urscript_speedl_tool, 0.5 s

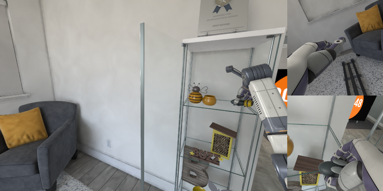R 507 155 609, -3 88 47, 87 -21 45, 33, tips 15 22 124, 21 69 125, 4 70 125, -12 66 122, -27 75 109. L -573 472 203, -28 83 48, 85 45 -29, 17, tips 69 -88 86, 30 -116 117, 6 -124 124, -19 -116 119, -43 -99 102. Base. Head -20 12. Camera 1444, 0 20 98, 100 0 0

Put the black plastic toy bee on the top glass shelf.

speedl(in_tool([0.056, 0.105, 0.088, 0.00, 0.00, -0.01]), a=5) # right
rq_move(207) # right
set_thumb([0.000, 0.000, 0.000]) # right
set_index([0.000, 0.000, 0.000]) # right
set_middle([0.000, 0.000, 0.000]) # right
set_ring([0.000, 0.000, 0.000]) # right
set_little([0.000, 0.000, 0.000]) # right
speedl(in_tool([0.000, 0.000, 0.000, 0.00, 0.00, 0.00]), a=5) # left
rq_move(211) # left
set_thumb([0.000, 0.000, 0.000]) # left
set_index([0.000, 0.000, 0.000]) # left
set_middle([0.000, 0.000, 0.000]) # left
set_ring([0.000, 0.000, 0.000]) # left
set_little([0.000, 0.000, 0.000]) # left
set_base([0.000, 0.000, 0.000])
set_head([0.00, 0.00])
